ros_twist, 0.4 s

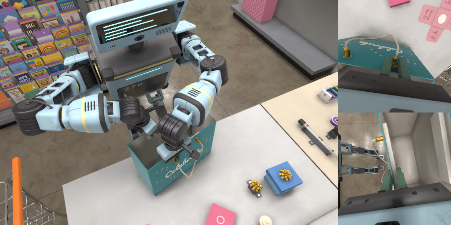R 409 -51 264, -9 37 -92, 97 24 1, 13. L 561 -35 260, 0 1 -100, 24 -97 -1, 18. Base. Camera 918 -173 1043, -57 21 -79, 41 91 -5

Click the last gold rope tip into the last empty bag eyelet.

right_twist: {linear: {x: 0.000, y: 0.000, z: 0.000}, angular: {x: 0.00, y: 0.00, z: 0.00}}
right_gripper: {position: 0.000}
left_twist: {linear: {x: 0.024, y: 0.008, z: 0.000}, angular: {x: 0.00, y: 0.00, z: 0.00}}
left_gripper: {position: 0.018}
cmd_vel: {linear: {x: 0.000, y: 0.000}, angular: {z: 0.000}}
